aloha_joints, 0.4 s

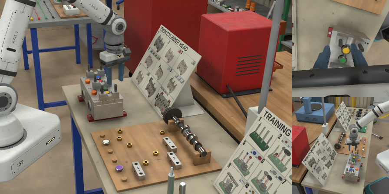R joints -64 18 113 1 49 88, 259 419 164, 0 1 -100, -40 -92 -1, 44. Torso joints 491. Base. Camera 1042 -884 871, -40 80 -46, 89 46 2
[-1.125, 0.311, 1.972, 0.010, 0.854, 1.528, 0.40, 0.491, 0.000, 0.000, 0.000]

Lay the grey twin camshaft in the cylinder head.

[-0.958, 0.396, 1.856, 0.005, 0.881, 0.553, 0.40, 0.491, 0.000, 0.000, 0.000]
